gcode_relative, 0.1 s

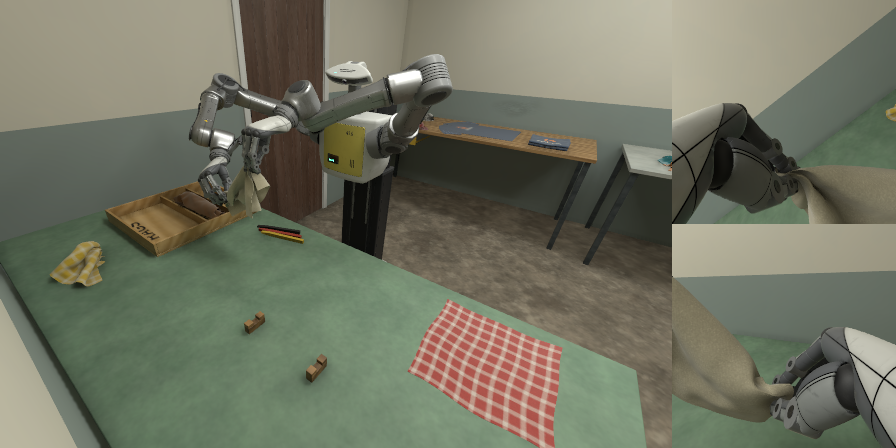R 716 -14 1003, 7 65 -75, 98 9 17, 0, tips 19 50 132, 28 63 137, 6 52 133, -11 57 132. L 723 141 1142, 34 -2 -94, -94 6 -34, 0, tips 18 -49 133, 28 -57 137, 6 -46 133, -11 -52 132. Base. Camera 1196 766 1410, -70 -52 -50, -61 79 3

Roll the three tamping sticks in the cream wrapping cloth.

T1 G91 G1 X-0.8 Y-1.3 Z-1.2 A0.5 B-0.1 C0.5 S6.5
T1 M100 (thumb) -0.4 -5.3 0.7
T1 M100 (index) -0.6 2.6 0.0
T1 M100 (middle) -0.1 5.0 0.2
T1 M100 (ring) 0.0 3.9 0.0
